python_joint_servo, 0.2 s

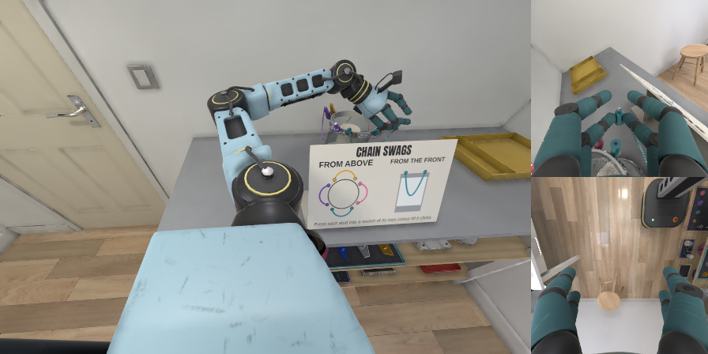R joints 17 135 -7 88 133 -103 -96, 329 -486 360, 0 0 -100, 0 100 0, 112, tips 19 -66 131, 19 66 131, -19 66 131, -19 -66 131. L joints 90 111 -81 100 -51 45 -154, 479 527 260, 86 -27 -43, -43 -84 -33, 19, tips 19 18 131, 19 -18 131, -19 -12 133, -19 12 133. Torso joints 675. Base. Head 86 46. Camera 58 81 516, 5 69 -72, 100 -7 0
right.servo_j([0.302, 2.348, -0.128, 1.543, 2.322, -1.800, -1.683])
right.gripper.move(0.112)
right.move_thumb(0.019, -0.066, 0.131)
right.move_index(0.019, 0.066, 0.131)
right.move_middle(-0.019, 0.066, 0.131)
right.move_ring(-0.019, -0.066, 0.131)
left.servo_j([1.578, 1.933, -1.415, 1.741, -0.886, 0.777, -2.682])
left.gripper.move(0.019)
left.move_thumb(0.019, 0.018, 0.131)
left.move_index(0.019, -0.018, 0.131)
left.move_middle(-0.019, -0.012, 0.133)
left.move_ring(-0.019, 0.012, 0.133)
torso.move(0.675)
base.move(0.000, 0.000, 0.000)
head.move(1.500, 0.806)

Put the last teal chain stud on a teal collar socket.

left.servo_j([1.587, 1.940, -1.460, 1.715, -0.849, 0.760, -2.746])
left.move_middle(-0.019, 0.003, 0.126)
left.move_ring(-0.019, -0.003, 0.127)
head.move(1.497, 0.806)
